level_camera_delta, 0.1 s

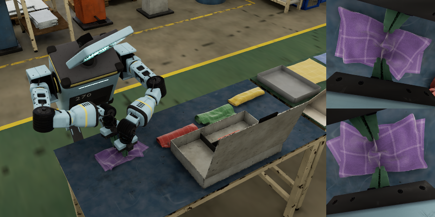R -263 1245 1321, 12 98 -13, -76 0 -65, 2. L -206 1243 1251, -12 98 16, 77 -1 64, 3. Base. Camera 1272, -1 61 80, 100 1 0

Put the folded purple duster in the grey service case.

R500505500499500499498 L494506505502500502497 B500500500
